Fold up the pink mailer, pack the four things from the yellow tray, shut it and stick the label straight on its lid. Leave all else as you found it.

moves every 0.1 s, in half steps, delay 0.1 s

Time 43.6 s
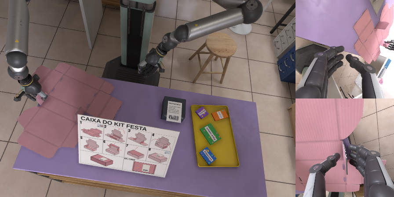C562 R387757374503600499407503536022t500479645i523519647m500519647r477519647e389651443 L518736410451584477420446475004t500512645i523490647m500490646r477490647e622644435

R509414504500504500500t500501500i500498500m500497499r500498500
R553430508500526500500t500504500i500495500m500494499r500495500
R603468515502548500500m500494500r500495500
R625492516502558502500t500504500i500495500m500495500r500495500e521500484
R629494513502560502500t500504500i500495500m500495500r500495500
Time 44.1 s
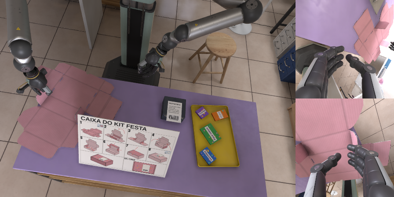C562 R401744376502600498418503557014t500482645i523515647m500514647r477514647e386644445 L517736410451584477420446475004t500512645i523490647m500490646r477490647e622644435

R625492514502560500500t500504500
R625494516500560500500t500504500m500498500
R625494516500560500500t500501500e554498465
R625492516502560500500t500505498i500496499m500497499r500496499e568488460
R623492515502560500500t500502500i500499500m500499500r500499500e574490461
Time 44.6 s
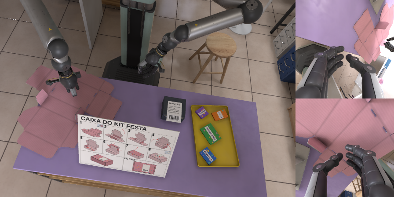C562 R439742379500600498466502594005t500487644i523510646m500510646r477510647e399643436 L518736410451584477420446475004t500512645i523490647m500490646r477490647e622644435

R625494516502560498500t500502499i500499499m500499499r500498499e579486464 L500500502
R625492516502560498500t500499501i500501500m500501500r500501500e581492468
R613492515502556500500t500500501e582492472
R574496512502536500500m500501501e559496480
R521496504e521496494
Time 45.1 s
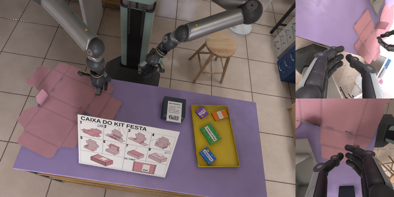C562 R468741382499600500512500599004t500488645i523509646m500509646r477509646e416641429 L518736410450584477420446475004t500512645i523490647m500490646r477490647e622645435

R498500502500502498500
hold
B501499499
B505493490
B512483473
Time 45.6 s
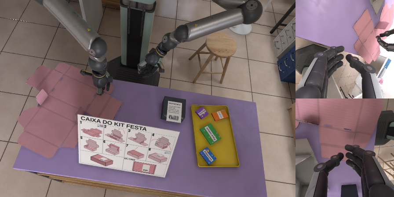C562 R467741382499600500516500599004t500488645i523509646m500510647r477509646e416640429 L516736410450584477420445476004t500512645i523490647m500490646r477490647e620644433

B520471456
R484504499 B525463445
B527461442
B525464445
B518473458
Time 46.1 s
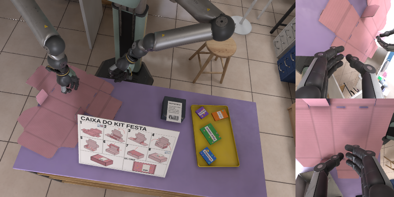C562 R418742382501600500535500594004t500488645i523509646m500510647r477509646e380640438 L472736400448584488416446492004t500512645i523490647m500490646r477490647e580644404

B510485475
hold
hold
hold
hold
